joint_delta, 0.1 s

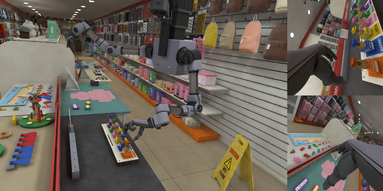R joints 78 47 50 158 94 -152, 541 -746 610, -6 -20 -98, 15 -97 19, 96, tips 15 -12 123, 26 105 124, 5 106 125, -16 106 122, -40 102 103. L joints -5 15 107 60 -48 -88, 513 228 184, 67 -5 -74, -30 90 -33, 60, tips 15 -11 124, 24 -84 126, 5 -88 125, -11 -40 66, -27 -37 60. Torso joints 628. Base. Camera 1097 1069 745, -59 -75 -28, -80 60 8

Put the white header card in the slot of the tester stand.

Rt500500500 L522495491470474558481t500490500i499511500m500511500r500500500l500500500 B500500500
